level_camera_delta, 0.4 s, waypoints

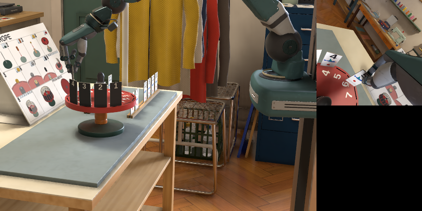R -250 346 1548, -7 100 0, -98 -7 -18, 0, tips 15 40 124, 16 53 126, 7 44 68. Camera 541, 1 28 96, 100 -2 0

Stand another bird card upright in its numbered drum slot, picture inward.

R490503452498495502501t501505498i501495499m500500500
